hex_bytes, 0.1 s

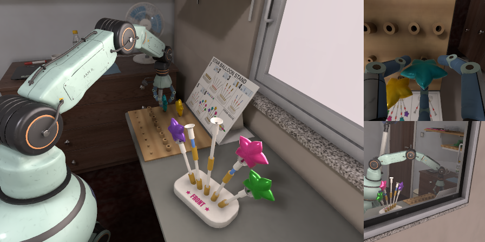R -81 579 1049, 0 100 0, 16 0 99, 58, tips 0 -37 146, 32 18 146, -32 18 147. Base. Camera 652, 2 56 83, 100 -3 0

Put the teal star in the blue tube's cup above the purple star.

800800800800800800A288008367FF7C97E57FF8447E57FF800800800
